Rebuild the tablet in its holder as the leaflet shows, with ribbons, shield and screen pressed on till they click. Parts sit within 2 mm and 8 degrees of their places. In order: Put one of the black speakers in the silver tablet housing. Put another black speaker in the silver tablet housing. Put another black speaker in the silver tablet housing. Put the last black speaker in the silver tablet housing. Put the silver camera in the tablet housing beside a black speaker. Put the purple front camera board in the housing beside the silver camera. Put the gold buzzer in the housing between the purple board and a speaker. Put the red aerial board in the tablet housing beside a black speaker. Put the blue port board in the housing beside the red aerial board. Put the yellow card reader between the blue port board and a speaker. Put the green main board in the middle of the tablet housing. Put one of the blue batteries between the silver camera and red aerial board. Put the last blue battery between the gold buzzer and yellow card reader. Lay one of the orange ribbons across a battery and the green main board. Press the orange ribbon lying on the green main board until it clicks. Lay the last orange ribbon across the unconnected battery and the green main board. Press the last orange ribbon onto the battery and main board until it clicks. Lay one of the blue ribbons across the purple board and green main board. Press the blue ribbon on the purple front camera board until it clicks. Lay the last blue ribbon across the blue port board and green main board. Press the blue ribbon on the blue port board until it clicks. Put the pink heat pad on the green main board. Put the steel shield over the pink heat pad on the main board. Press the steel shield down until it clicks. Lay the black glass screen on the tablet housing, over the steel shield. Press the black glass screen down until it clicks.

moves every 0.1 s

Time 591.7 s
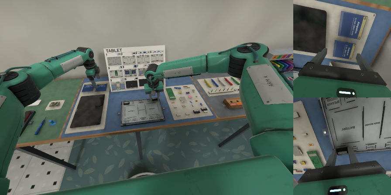C548 R514638371510599502401510488037e588550336 L411630404500600500487500599098e392562313

R500507499
R501505499
R501503499
hold
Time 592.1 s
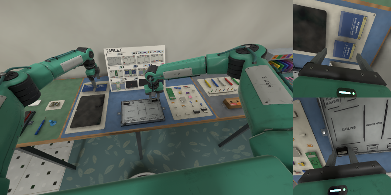C548 R514640371510599502401510488037e588551337 L411630404500600500487500599098e392562313

R500501499
R500501499500500500503
hold
R500499499
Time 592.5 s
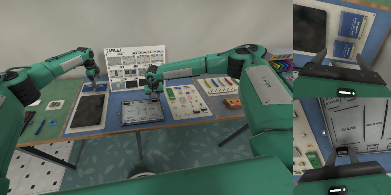C548 R514640371510599502401510488040e588551337 L411630404500600500487500599098e392562313

R500495499
R502490498
R511484495
R523481492500501501500
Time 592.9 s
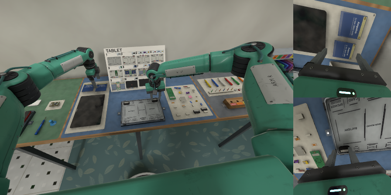C548 R517634370510599502401510488040e591549336 L411630404500600500487500599098e393562313

R535483488500501502500e538488485
R543489484500501502506e543490481
R547493483500502502500e546493477
R547496483499502502500
